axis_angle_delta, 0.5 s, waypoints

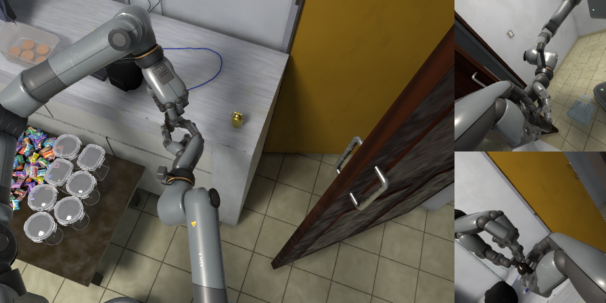R 514 387 1026, -17 96 -20, 99 17 0, 15, tips 17 29 123, 25 61 125, 6 60 124, -14 42 57. L 514 398 1068, 1 -8 -100, -31 95 -8, 16, tips 17 -23 123, 25 -68 124, 6 -43 71, -13 -40 62. Camera 393 -96 1904, 22 37 -90, 90 -43 4

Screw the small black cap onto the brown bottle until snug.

right position: 0.0 0.0 0.0; rotation: 0.98 0.18 0.03 0.6; gripper: 0.1; thumb: 0.6 4.2 -2.1; index: -0.2 -2.4 -1.1; middle: 0.0 -2.0 -1.1; ring: 0.0 -0.1 0.1
left position: -0.2 -0.1 1.7; rotation: -0.74 0.16 0.65 8.6; gripper: 3.1; thumb: 0.0 1.0 0.0; index: 0.1 -1.1 0.0; middle: 0.0 -0.1 0.4; ring: 0.0 0.0 0.5
